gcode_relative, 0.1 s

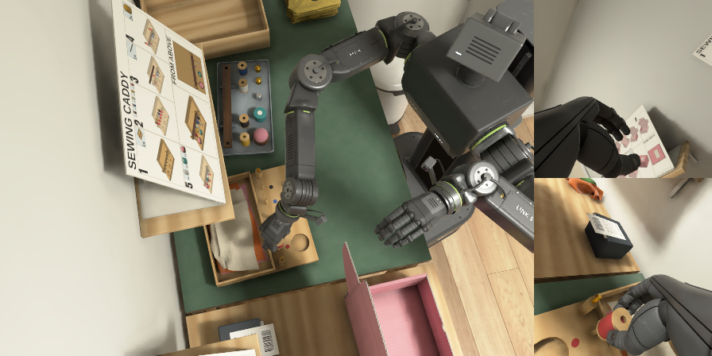R 635 69 102, 0 -1 -100, 96 28 0, 19, tips 12 23 104, 20 55 105, 5 54 105, -9 35 47, -18 35 43. L 492 242 490, 84 4 -54, -54 -3 -84, 26, tips 13 -20 104, 18 -59 105, 4 -59 105, -11 -60 102, -23 -61 92. Base. Camera 776 379 1458, -14 -33 -93, -87 49 -4

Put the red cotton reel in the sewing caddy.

T1 G91 G1 X0.0 Y0.0 Z0.0 A0.0 B0.0 C0.0 S4.8
T2 G91 G1 X0.0 Y0.0 Z0.0 A0.0 B0.0 C0.0 S25.9
